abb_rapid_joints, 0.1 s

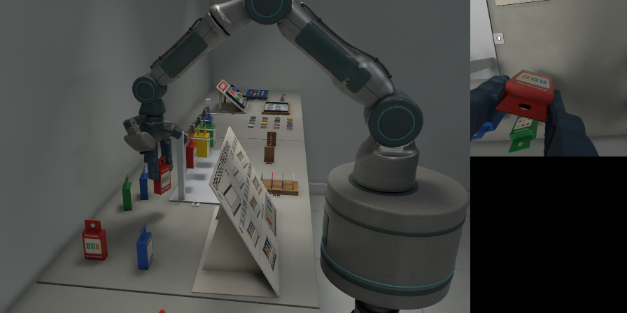R joints -6 44 88 0 48 17, 649 65 141, 1 0 -100, 20 98 0, 49. Torso joints 220. Base. Camera 127 1090 611, 25 -90 -34, -96 -27 1
MoveAbsJ [-6.1,44.0,87.6,-0.1,47.9,17.4], vmax, fine, tool0;
g_MoveTo 48.8;
Set_torso [220.0];
Set_base [0.0,0.0,0.0];

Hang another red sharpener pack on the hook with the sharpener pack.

MoveAbsJ [-5.0,41.7,89.0,-0.2,48.8,25.9], vmax, fine, tool0;
g_MoveTo 39.4;
Set_base [0.1,0.0,0.0];
